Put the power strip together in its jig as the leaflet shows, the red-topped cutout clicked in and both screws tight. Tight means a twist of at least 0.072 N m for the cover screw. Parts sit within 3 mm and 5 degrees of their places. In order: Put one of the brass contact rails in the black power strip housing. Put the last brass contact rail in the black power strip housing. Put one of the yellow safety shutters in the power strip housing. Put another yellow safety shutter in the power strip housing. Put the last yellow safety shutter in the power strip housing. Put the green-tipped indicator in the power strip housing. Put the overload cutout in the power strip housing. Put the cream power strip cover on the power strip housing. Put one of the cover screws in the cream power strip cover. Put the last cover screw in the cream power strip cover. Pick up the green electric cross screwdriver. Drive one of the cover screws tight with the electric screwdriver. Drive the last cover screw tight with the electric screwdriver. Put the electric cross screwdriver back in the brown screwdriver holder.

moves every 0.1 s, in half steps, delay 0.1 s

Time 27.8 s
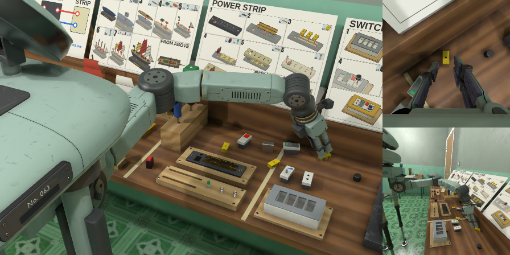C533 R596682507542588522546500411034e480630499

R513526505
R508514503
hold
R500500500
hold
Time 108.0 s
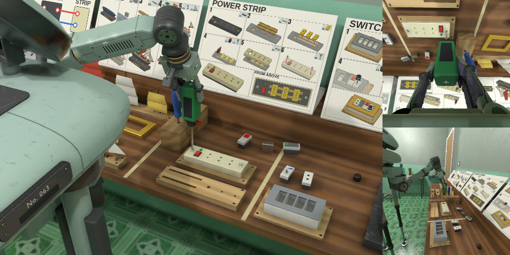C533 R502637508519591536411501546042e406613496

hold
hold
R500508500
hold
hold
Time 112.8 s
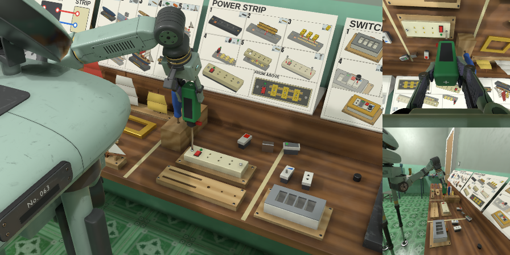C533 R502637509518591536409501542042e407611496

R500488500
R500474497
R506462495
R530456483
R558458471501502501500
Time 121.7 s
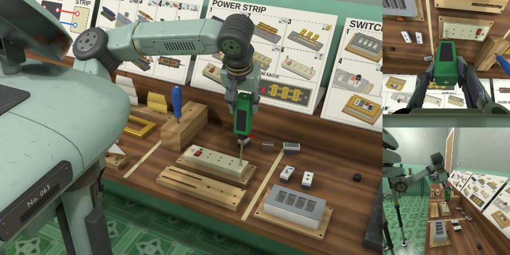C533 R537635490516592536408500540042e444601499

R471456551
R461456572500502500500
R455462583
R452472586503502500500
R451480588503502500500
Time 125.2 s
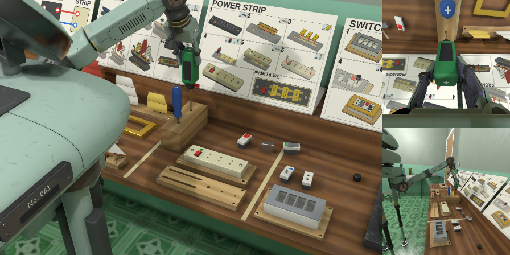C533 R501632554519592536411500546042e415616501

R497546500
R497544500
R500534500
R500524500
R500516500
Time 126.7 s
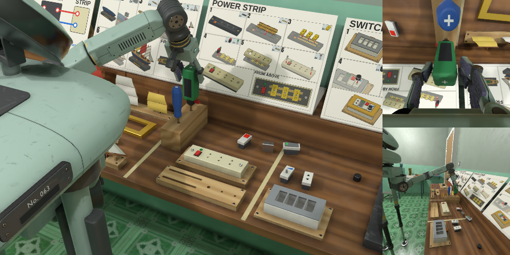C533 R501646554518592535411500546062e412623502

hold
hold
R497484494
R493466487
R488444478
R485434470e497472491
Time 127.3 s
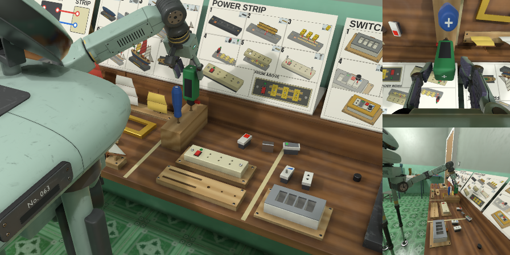C533 R500641552518592535411500546062e412621501

R486434453
R487444433500500500528
R486460417
R486472406500500500500
R488484402
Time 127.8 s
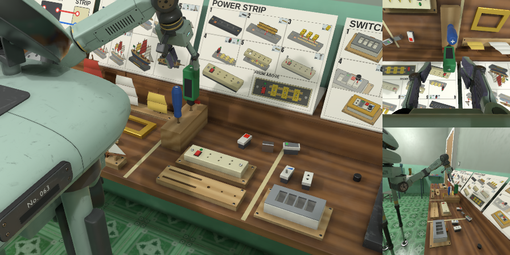C533 R497626535519591536411500546071e408614498

R488492402500502500500e466466469
R489500409e466464466
R490506425
R495508447
R497508467
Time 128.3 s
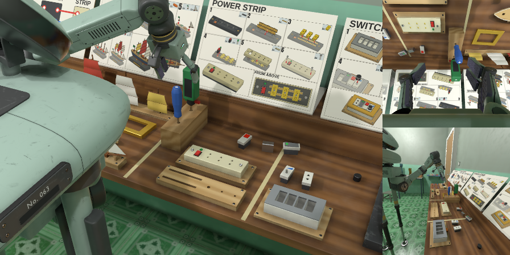C533 R494625512519591537412500547090e400607491

R499504484
hold
R500502500
hold
hold
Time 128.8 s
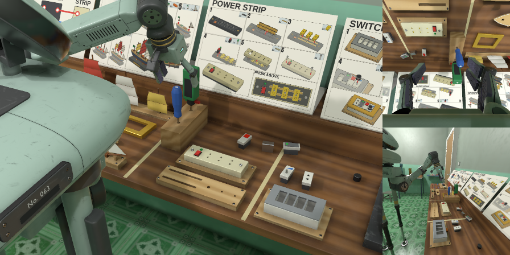C533 R493626509519591536412500547090e399607490

hold
hold
hold
hold
hold
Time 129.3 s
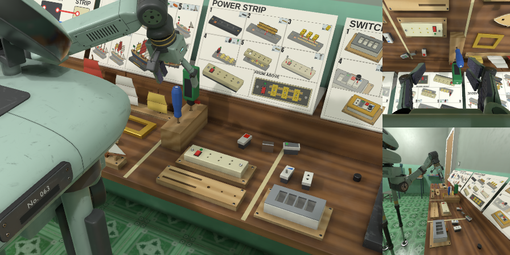C533 R493626509519591536412500547090e399607491

hold
hold
hold
hold
hold
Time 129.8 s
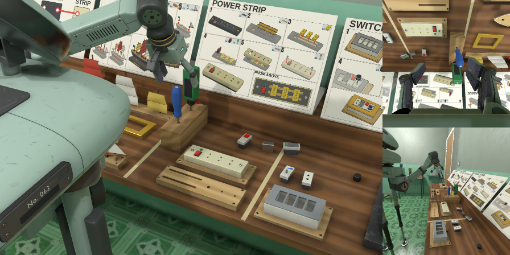C533 R493626509519591536412500547090e399607491

done
